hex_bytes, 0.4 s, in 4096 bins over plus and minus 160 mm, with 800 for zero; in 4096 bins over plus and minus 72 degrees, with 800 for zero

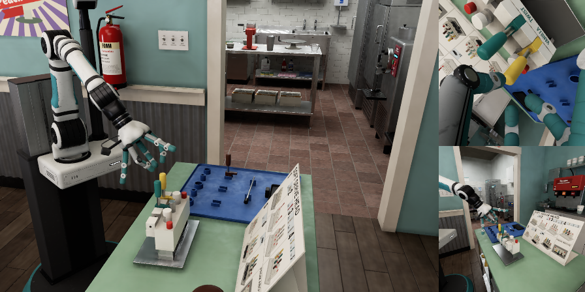R -194 511 1052, 59 79 -19, 29 2 96, 34, tips 0 -25 146, 112 -36 130, 15 20 146, -15 20 147, -109 -36 132. Camera 756, 0 39 92, 100 -1 0

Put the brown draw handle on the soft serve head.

7E7CB99298127EA81EC818008008008008008008008008008008008007EC7FF7EB
